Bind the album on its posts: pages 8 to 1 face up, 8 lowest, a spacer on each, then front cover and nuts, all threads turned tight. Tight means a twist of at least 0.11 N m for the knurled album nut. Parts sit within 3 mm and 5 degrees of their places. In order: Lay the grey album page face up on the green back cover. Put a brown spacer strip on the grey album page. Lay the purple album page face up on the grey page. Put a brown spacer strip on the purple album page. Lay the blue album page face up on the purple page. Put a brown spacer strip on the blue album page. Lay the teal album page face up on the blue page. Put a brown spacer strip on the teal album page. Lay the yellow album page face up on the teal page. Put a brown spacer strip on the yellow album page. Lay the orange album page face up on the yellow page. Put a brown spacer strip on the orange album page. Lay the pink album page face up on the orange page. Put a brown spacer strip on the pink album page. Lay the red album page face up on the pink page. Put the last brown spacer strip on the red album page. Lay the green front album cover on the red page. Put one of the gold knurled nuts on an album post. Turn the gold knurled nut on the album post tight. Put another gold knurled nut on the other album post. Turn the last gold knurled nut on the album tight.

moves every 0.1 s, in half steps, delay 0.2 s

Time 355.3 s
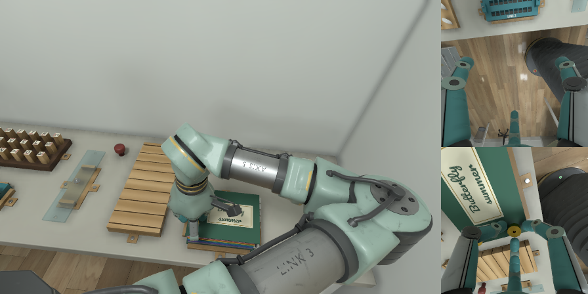C545 R493632319500600500433500426032t500476647i521512647m479512647e557571290 L331566293500600500594500533142t500582647i571459647m429459647e294526237

R500496498502352500500
R500496498500352500500
R500498498500352500500
R500498498500352500500
R500498498502352500500
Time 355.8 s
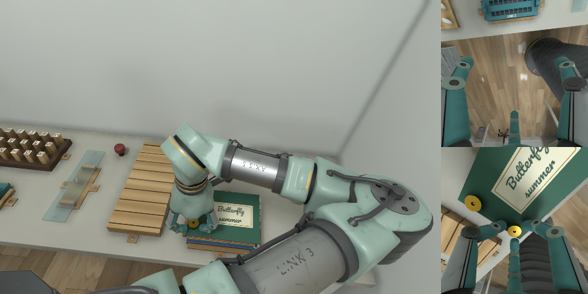C545 R493631319500600500535500406033t500476646i521512647m479512647e557570290 L331566293500600500594500533142t500582647i571459647m429459647e294526237

R500498498502352500500
R500498496502352500500
R500498496500352500500
R500498498500354500500
R500498498500354500500
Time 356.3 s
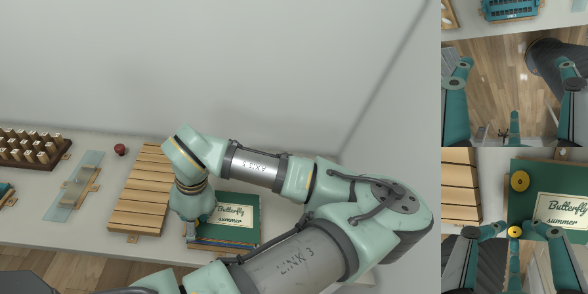C545 R493632319500600500595500468033t500476646i521512647m479512647e557570290 L331566293500600500594500533142t500582647i571459647m429459647e294526237

R500498498502354500500
R500496498502352500500
R500496498502352500500
R500496498500352500500
R500498498500352498500
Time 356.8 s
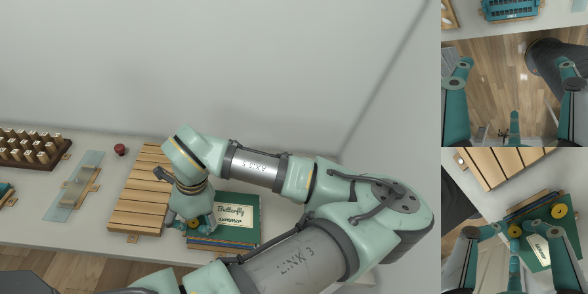C545 R493631319500600500573500569033t500476646i521512647m479512647e557570290 L331566293500600500594500533142t500582647i571459647m429459647e294526237

R500498498500360498500
R500498498500396500500
R500498498500438500500
hold
hold
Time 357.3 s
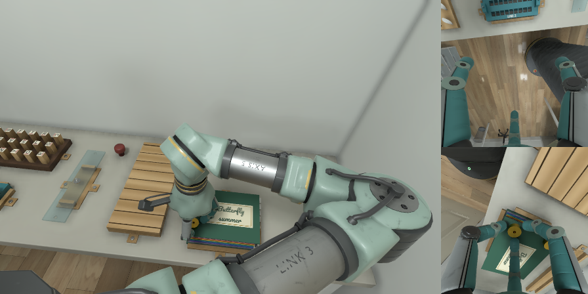C545 R493631319500600500509500600033t500476646i521512647m479512647e557570290 L331566293500600500594500533142t500582647i571459647m429459647e294526237

hold
hold
R500498498500504500500t500504500i496498500m504497500
R502498498500508500500i495497500
R502498498500510500500t500504500m505497500
R502498498500512500500t500504500i495497500m505497500
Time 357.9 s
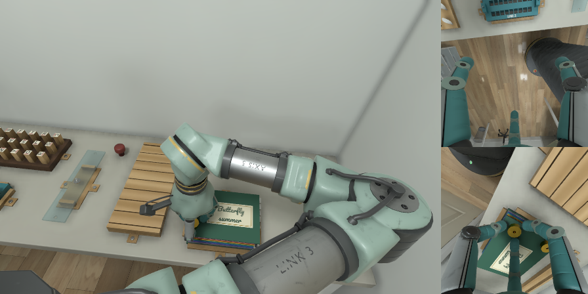C545 R493632319500600500507500600027t500479646i519511647m481511647e557570290 L331566293500600500594500533142t500582647i571459647m429459647e294526237

R500498498500512500500t500504500i495497500m505497500
R500498498500514500500t500499500i499500499m503499499
R500498498500524500500t500504498i493496496m507496496
R500500498500540500500t500509496i487493493m512493493
R500498496500572500500
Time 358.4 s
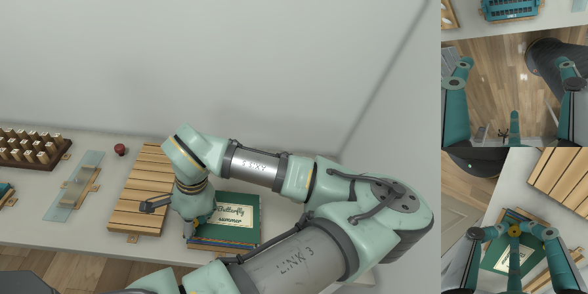C545 R493631319500600500514500599022t500480647i517509647m485509647e557570290 L331566293500600500594500533142t500582647i571459647m429459647e294526237

R500498496500604500500i487495494
R500498496500628500500
R500498498500640500500m510492494
R500498498500644500500
R500498498500646500500
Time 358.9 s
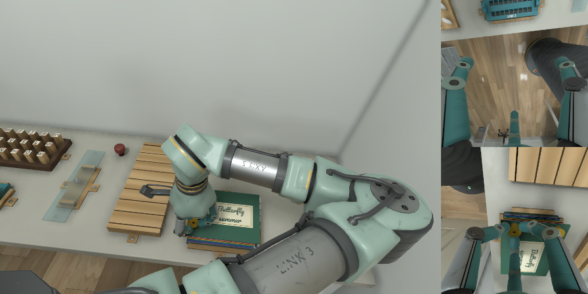C545 R493632319500600499566501575019t500482646i516508647m486509646e557570290 L331566293500600500594500533142t500582647i571459647m429459647e294526237

R500498498500648500500t500508496i486495493m512492493
R500498498500648500500t500510495i485494492m513491492
R500498498500648500500t500511495i483493492m515490492
R500498498500646500500i483493491m516490491e498498506
R500496498500646500500t500511495
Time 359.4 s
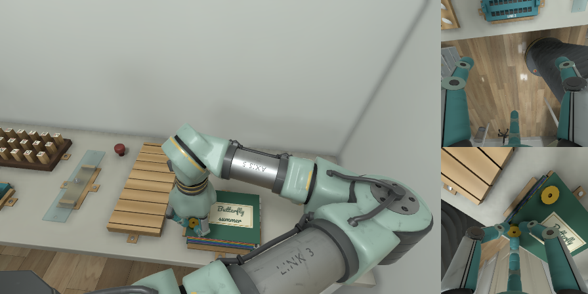C545 R493632319500600500597500478019t500482646i515508646m485508646e557571290 L331566293500600500594500533142t500582647i571459647m429459647e294526237

R500496498500646500500
R500498498500648500500t500507497i488496495m511493494
R500498498500648500500
R500498498500648500500t500509496i486495494m513491493
R500498498500646500500t500510495i485494492m515490491
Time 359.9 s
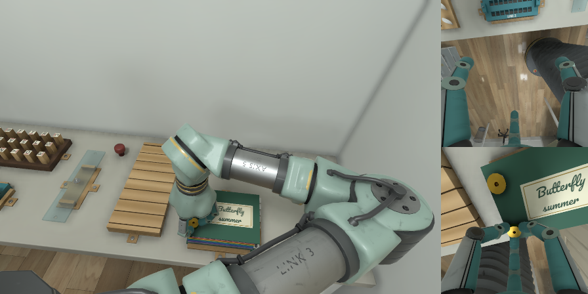C545 R493632319500600500536500407019t500482646i515508646m485508647e557570290 L331566293500600500594500533142t500582647i571459647m429459647e294527237

R500498498500646500500t500509496i486495493m513491492
R500498498500646500500t500507497i488496495m512493494
R500498498500648500500t500508497i487495494m513492493
R500496498500648500500t500509496i486494493m514491492
R500498498500648500500t500511495i484493492m516490491
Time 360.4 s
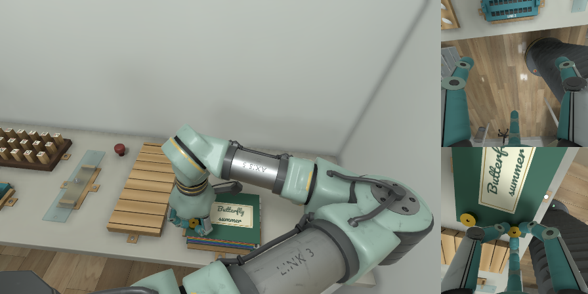C545 R493632319500600500442500418019t500482646i515509646m485508646e557571290 L331566293500600500594500533142t500582647i571459647m429459647e294527237

R500498498500646500500i483493491m517490490
R500498498500646500500
R500498498500640500500
R500498498500604500500t500509496i486494493m514491492
Rt500507497i488496495m512492494
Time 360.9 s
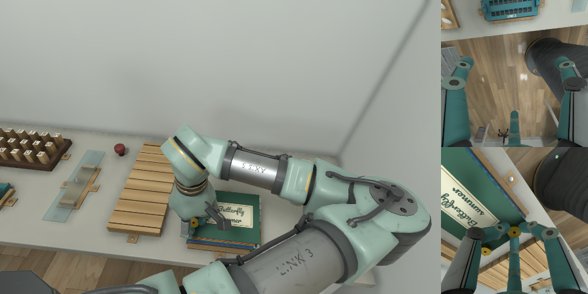C545 R493632319500600500400500493019t500483646i515509646m485508646e557571290 L331566293500600500594500533142t500582647i571459647m429459647e294527237

hold
hold
hold
hold
R500496498500498500500t500505498i491496496m509494495
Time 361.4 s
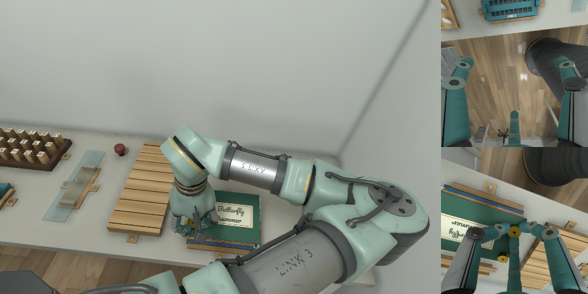C545 R493632319500600500404500528019t500482646i515509647m485508647e557572290 L331566293500600500594500533142t500582647i571459647m429459647e294527237

R500496498500492500500t500502500i497499499m503498499
R500496498500478500500t500499500i501500500m499500500
R500496498500460500500t500498500i502501500m498501500
R500496498500426500500t500497500i503502500m498502500
R500496498500394500500t500496500i504502500m497502500
R500496498500370500500t500496500i504502500m496503500
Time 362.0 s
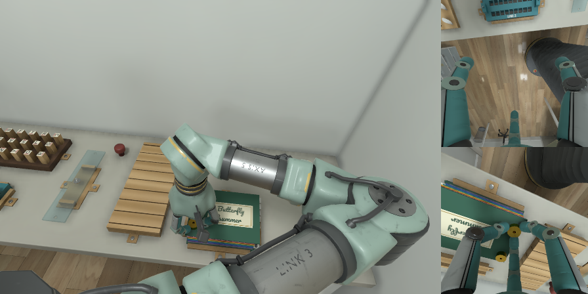C545 R493632319500600500401500515023t500480646i517510647m483509647e557572290 L331566293500600500594500533142t500582647i571459647m429459647e294527237

R500498498500360500500
R500498498500356500500
R500498498502354500500
R500498498502352500500
R500496498502352500500
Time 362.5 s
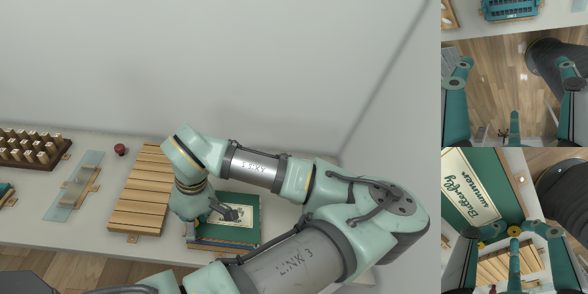C545 R493632319500600500424500435033t500476647i521512647m479512647e557571290 L331566293500600500594500533142t500582647i571459647m429459647e294527237

R500496498500352500500
R500496498500352500500
R500498498500352500500
R500498498500352500500
R500498498502352500500
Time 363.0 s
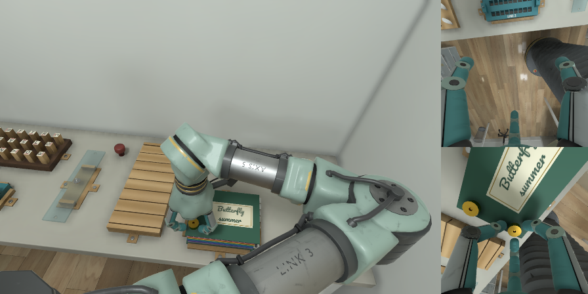C545 R493631319500600500512500401033t500476647i521512647m479512647e557571290 L331566293500600500594500533142t500582647i571459647m429459647e294527237

R500498498502352500500
R500498496502352500500
R500498496500352500500
R500496498500352500500
R500496498500354500500
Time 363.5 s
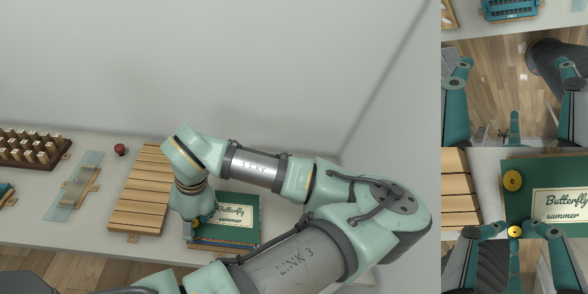C545 R493632319500600500594500465033t500476647i521512647m479512647e557571290 L331566293500600500594500533142t500582647i571459647m429459647e294527237

R500498498500354500500
R500498498500352500500
R500498498502352500500
R500498498502352500500
R500498498502352500500
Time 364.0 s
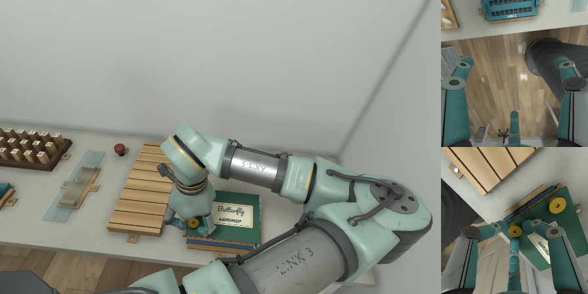C545 R493631319500600500581500559033t500476647i521512647m479512647e557570290 L331566293500600500594500533142t500582647i571459647m429459647e294527237

R500498498500360500500
R500498498500396500500
hold
R500496498500474500500
hold
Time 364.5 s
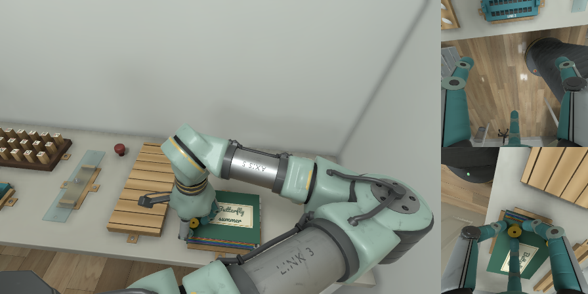C545 R493632319500600500515500599033t500476647i521512647m479512647e557570290 L331566293500600500594500533142t500582647i571459647m429459647e294527237

hold
hold
R502498498500504500500t500504500i496498500m505497500
R502500498500508500500t500505500i495497500
R502500498500510500500t500505500i495497500m505497500
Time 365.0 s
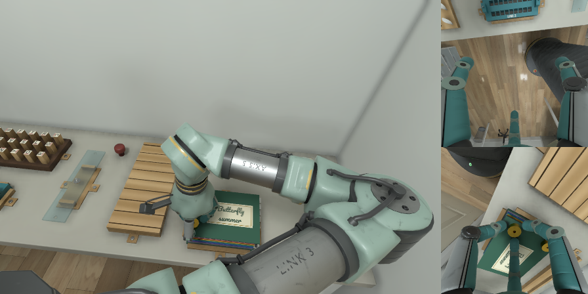C545 R493631319499600500509500600029t500478647i519511647m481511647e557570290 L331566293500600500594500533142t500582647i571459647m429459647e294527237

R502500498500510500500t500505500i495497500m506497500
R502498498500510500500t500505500i497499500m505497500
R500498498500514500500t500501500i498499499m502499499
R500500498500524500500t500506497i490495495m508495495
R500500498500540500500t500511494i483491491m515491491
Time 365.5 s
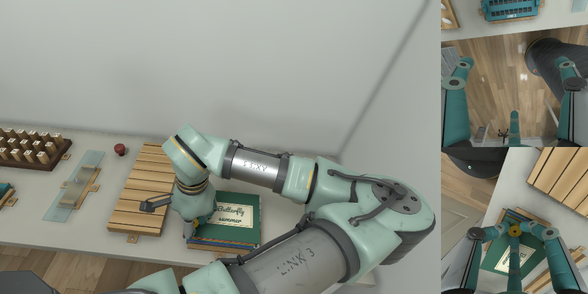C545 R493631319499600500516501599021t500481647i517509648m485509648e557570290 L331566293500600500594500533142t500582647i571459647m429459647e294527237

R500500498500572500500t500515492i479489488m519489488
R500498498500606500500m518489489
R500498498500630500500
R502498498500642500500
R502498500500644500500e500498504
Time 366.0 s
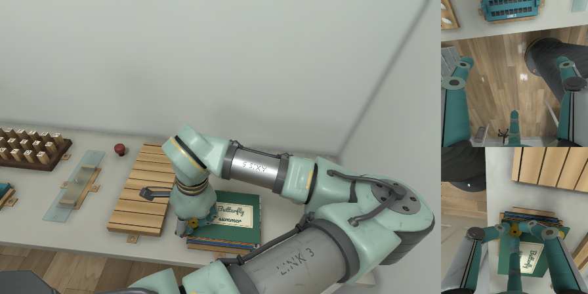C545 R493632319499600500561501579018t500483646i516508647m486509646e557570290 L331566293500600500594500533142t500582647i571459647m429459647e294527237

R502498498500646500500
R502498498500646500500i480492489m517489489
R502498498500648500500
R502498498500648500500
R502498498500648500500
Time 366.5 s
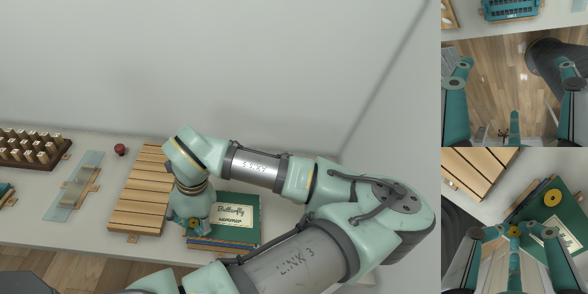C545 R493632319499600500599501485018t500482646i515507646m486508646e557570290 L331566293500600500594500533142t500582647i571459647m429459647e294527237

R502498498500648500500
R502498498498648500500
R502498498498648500500
R502498498500648500500
R502498498500646500500
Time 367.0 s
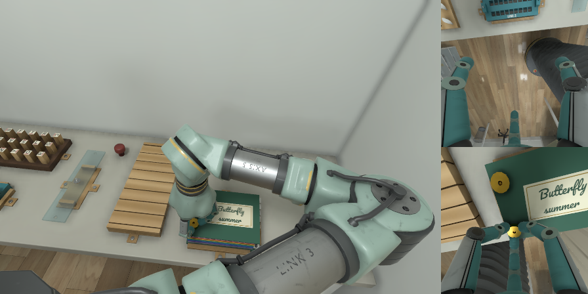C545 R493632319500600500550500414018t500482646i515507646m485508646e557570290 L331566293500600500594500533142t500582647i571459647m429459647e294527237

R500498498500646500500
R502498498500646500500
R502498498500640500500
R502498498500604500500
R500498498500562500500
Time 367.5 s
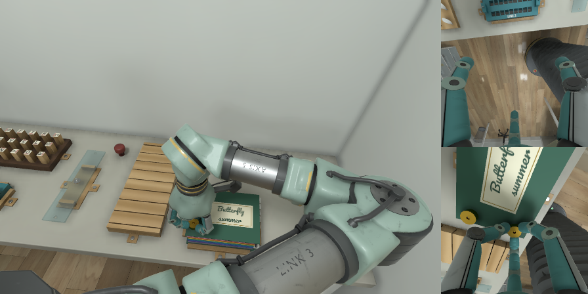C545 R493632319500600500457500410018t500483646i515508646m485508647e557571290 L331566293500600500594500533142t500582647i571459647m429459647e294527237

hold
hold
hold
Ri481493490m518488489
R500496498500506500500
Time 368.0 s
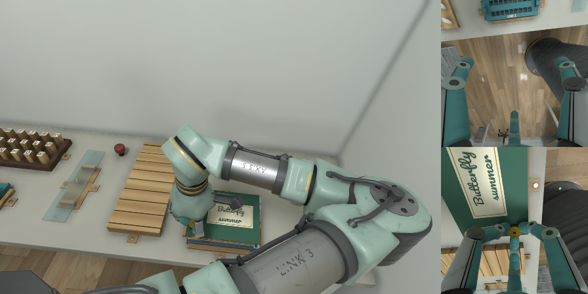C545 R493632319500600500434500425018t500483646i515508646m485509646e557571290 L331566293500600500594500533142t500582647i571459647m429459647e294527237

R500496498500536500500
R500496498500570500500
R502498498500598500500
R502498498500612500500
R500498498500616500500t500512494i478497489m516483488
R500498498500618500500i477500489m514480488
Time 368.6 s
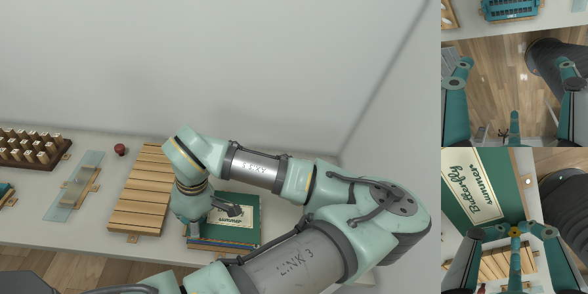C545 R493632319500600500412500452018t500484645i516505646m487512646e557571290 L331566293500600500594500533142t500582647i571459647m429459647e294527237

R500498498500620500500i475501489m511478489e500498504
R502496498500614500500i478503491m510475489
R504496500500586500500i481503492m509473489
Rt500513494i483505493
Ri484507494m508471489
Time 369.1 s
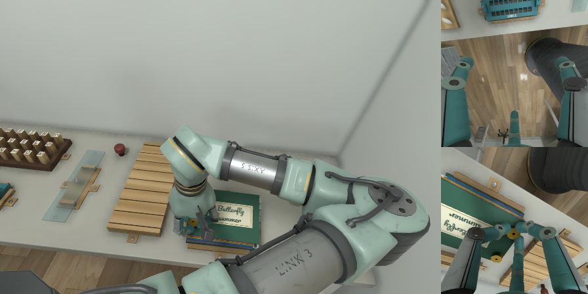C545 R492632319500600500403500526016t500484645i512502644m491517646e557571290 L331566293500600500594500533142t500582647i571459647m429459647e294526237

hold
hold
hold
R506498504502498500500t500509496i490502497m508478492
R506496504502496500500t500503499i496502499m503494498
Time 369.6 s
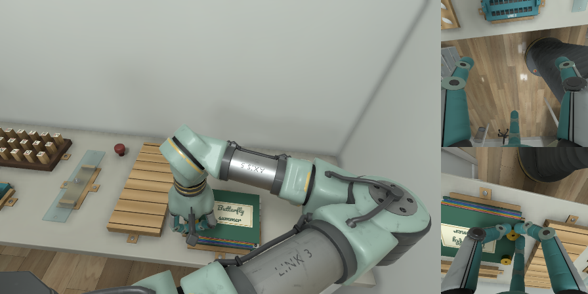C545 R492632318500600499408500540014t500485645i510502644m491518646e557571290 L331566293500600500594500533142t500582647i571459647m429459647e294527237

R506492504t500499500i500501500m499500500
R506484504500496500500t500498500i501502500m497500500
R504464502500492500500t500497499i502502499m496500500
R500442502500486500500t500496500i502503499m496500500
R492422500502474500500t500487501i512511501m487501501
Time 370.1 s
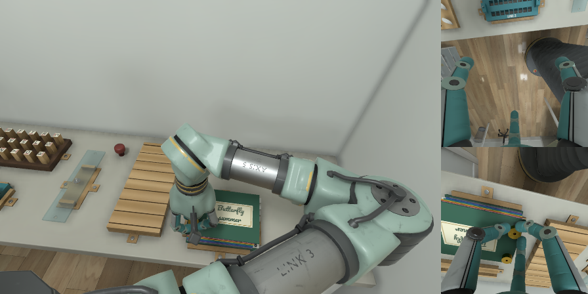C545 R493630319500600500407500538020t500483645i514503645m490520646e557570290 L331566293500600500594500533142t500582647i571459647m429459647e294527237

R480410503500466500500t500480501i519515502m479502501
R458412510500458500500t500480501i520514502m478503501
R437418517500456500500i513509501m485502500
R421428521500454500500t500494500i507505501
R411432524500454498500
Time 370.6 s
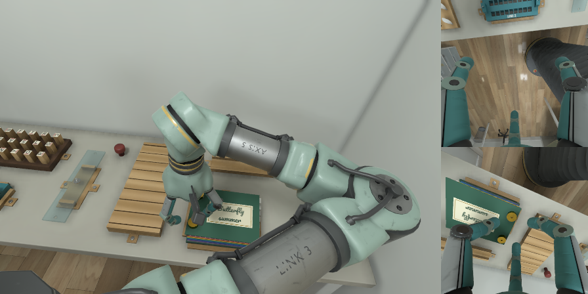C545 R487613321499600500401499514066t500459647i535519646m465522647e553572298 L331566293500600500594500533142t500582647i571459647m429459647e294526237

R407434524500454498500
R407436524500456498500e404464598
R421444519500462500500m499499500e423458573
R439456515500470500500
R462472508
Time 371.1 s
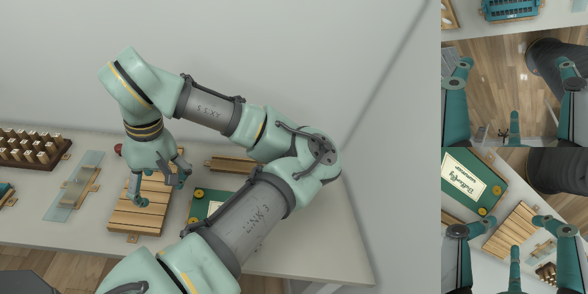C545 R470602326500600499401500485069t500457646i537521647m463522647e535570318 L331566293500600500594500533142t500582647i571459647m429459647e294527237

hold
R494494500
hold
hold
hold
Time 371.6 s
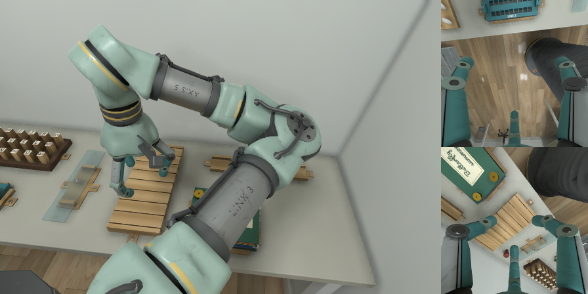C545 R466599327500600499402500479069t500457646i537521647m463521647e531567322 L331566293500600500594500533142t500582647i571459647m429459647e294527237

hold
hold
hold
hold
hold
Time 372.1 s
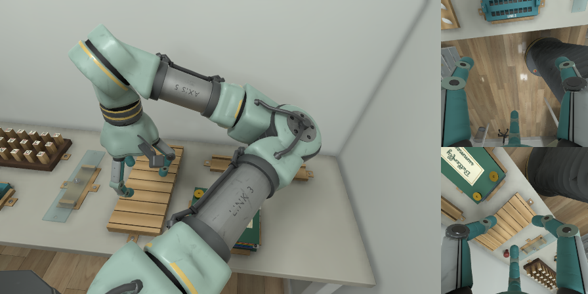C545 R466599328500600499402500479069t500457646i537521647m463521647e531567322 L331566293500600500594500533142t500582647i571459647m429459647e294527237

hold
hold
hold
hold
hold
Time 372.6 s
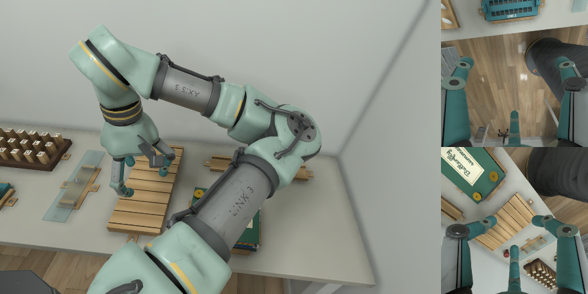C545 R466599328500600499402500479069t500457646i537521647m463521647e531567322 L331566293500600500594500533142t500582647i571459647m429459647e294527237

done
